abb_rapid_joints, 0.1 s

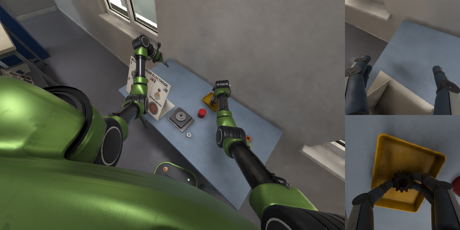R joints -15 40 51 -16 -56 -154, 740 -74 879, -4 0 -100, -99 12 4, 35, tips 0 -26 145, 12 28 146, -12 25 146. L joints 21 42 77 38 -97 67, 771 416 1079, 57 21 -80, 5 -97 -22, 126, tips 0 75 145, 12 -74 147, -12 -74 147. Torso joints 659. Camera 97 26 1647, 45 18 -88, 38 -93 0
T_ROB_R: MoveAbsJ [-14.5,40.2,50.7,-15.9,-55.8,-153.6], vmax, fine, tool0;
T_ROB_R: g_MoveTo 35.4;
T_ROB_R: Set_thumb [0.0,-26.4,144.6];
T_ROB_R: Set_index [11.5,27.5,146.3];
T_ROB_R: Set_middle [-11.5,24.7,146.2];
T_ROB_L: MoveAbsJ [21.3,41.6,76.8,37.6,-97.0,67.3], vmax, fine, tool0;
T_ROB_L: g_MoveTo 126.1;
T_ROB_L: Set_thumb [0.0,75.2,145.4];
T_ROB_L: Set_index [11.5,-74.1,146.5];
T_ROB_L: Set_middle [-11.5,-74.1,146.5];
Set_torso [659.1];

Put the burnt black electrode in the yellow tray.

T_ROB_R: MoveAbsJ [-14.5,40.2,49.4,-16.2,-54.4,-153.1], vmax, fine, tool0;
T_ROB_R: g_MoveTo 20.8;
T_ROB_R: Set_thumb [0.0,-7.4,138.5];
T_ROB_R: Set_index [11.5,9.2,140.9];
T_ROB_R: Set_middle [-11.5,10.8,142.2];
